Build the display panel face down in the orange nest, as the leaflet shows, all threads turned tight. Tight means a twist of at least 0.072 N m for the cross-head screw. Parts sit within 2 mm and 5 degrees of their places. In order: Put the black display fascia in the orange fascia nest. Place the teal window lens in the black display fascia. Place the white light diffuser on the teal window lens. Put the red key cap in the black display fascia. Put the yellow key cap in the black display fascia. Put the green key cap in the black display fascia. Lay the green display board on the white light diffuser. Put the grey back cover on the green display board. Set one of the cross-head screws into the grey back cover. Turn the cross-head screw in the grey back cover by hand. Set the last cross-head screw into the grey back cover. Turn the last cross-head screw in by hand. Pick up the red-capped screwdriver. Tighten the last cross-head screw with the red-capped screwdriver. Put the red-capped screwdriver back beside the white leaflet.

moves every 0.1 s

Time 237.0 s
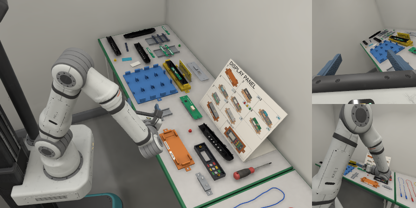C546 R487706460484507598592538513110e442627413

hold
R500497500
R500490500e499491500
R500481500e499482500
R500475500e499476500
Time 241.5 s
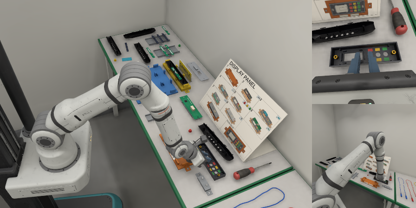C546 R560774440565571528540500408018e485646422

R514515505
R509513503
R504511502
R501507501
R500504500
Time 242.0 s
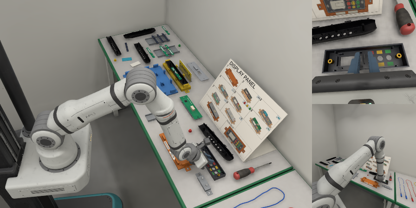C546 R564780441565571528540500408018e489652423

R500502500
hold
hold
R500499500499500500483
hold
hold
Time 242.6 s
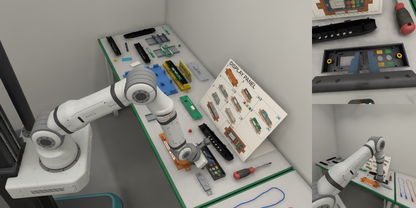C546 R564780441565571527539500408014e489653424

hold
hold
hold
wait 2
R500497500
R500492500
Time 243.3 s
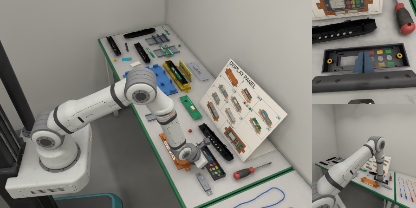C546 R564780441565571527539500408002e489652424

R499481500
R499469500
R500457500
R500453500
R500460500
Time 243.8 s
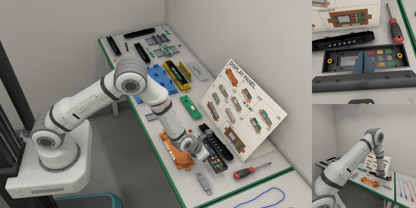C546 R564763441565571527539499408002e480640423

R499473500
R500487500
R500495500
hold
hold
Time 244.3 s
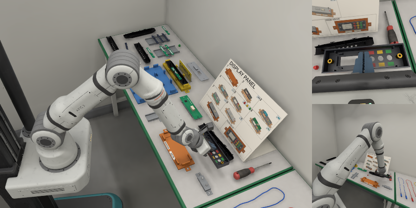C546 R564756441565571527539499408002e476636423

hold
B500500504
B501500511
B503500521
B504500533
R500500501 B505501545
B505502556
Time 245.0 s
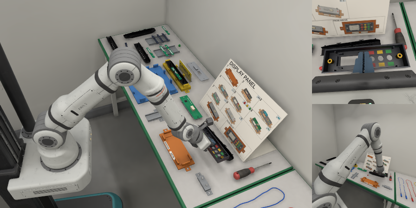C546 R564756450563571531544500410002e477636428

R500500501 B507503565
R500500502500499500500 B508504573
B509505580
B509506587
B510509591
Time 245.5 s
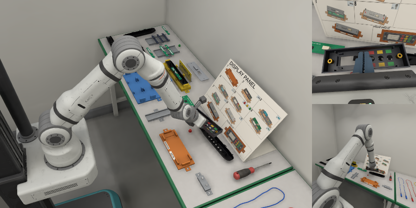C546 R558756485555571544563500422002e478636445

R499500501 B511511594
B512513595
B512515595
B512518594
B512522593
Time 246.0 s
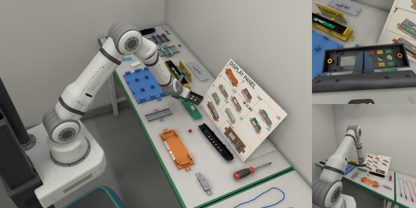C546 R536756533539571558584500445002e473636470

B512525592
B513528591
B515532588
B516534586
B517536585
